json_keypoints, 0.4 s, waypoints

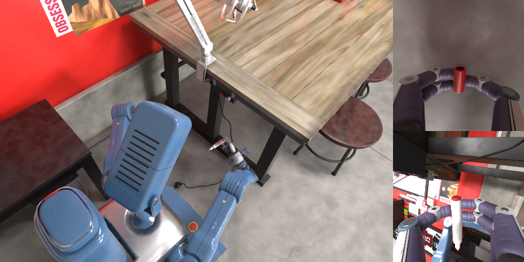R 614 93 404, 13 92 37, 25 33 -91, 11, tips 0 -17 131, 12 11 130, -12 10 130. L 421 443 17, 0 0 -100, 93 37 0, 14, tips 0 17 128, 12 -14 130, -12 -14 130. Camera -26 -311 1491, 43 40 -81, 71 -70 3
{"right": {"points": [598.5, -17.6, 359.9, 610.1, 87.6, 418.5, 617.8, 97.9, 390.3], "thumb": [0.0, -17.4, 130.7], "index": [11.5, 11.0, 130.2], "middle": [-11.5, 10.2, 129.7]}, "left": {"points": [421.2, 443.6, 137.3, 436.6, 449.7, 17.2, 405.0, 437.1, 17.3], "thumb": [0.0, 17.4, 128.5], "index": [11.5, -13.9, 130.4], "middle": [-11.5, -13.7, 130.5]}}

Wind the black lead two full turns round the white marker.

{"right": {"points": [598.3, -17.6, 360.1, 611.3, 89.4, 413.7, 616.3, 96.1, 395.5], "thumb": [0.0, 6.8, 113.5], "index": [11.5, -7.1, 119.1], "middle": [-11.5, -6.7, 119.7]}, "left": {"points": [421.1, 444.0, 171.1, 430.1, 447.5, 51.1, 411.0, 439.9, 51.2], "thumb": [0.0, 9.3, 124.5], "index": [11.5, -5.4, 126.4], "middle": [-11.5, -5.2, 126.4]}}
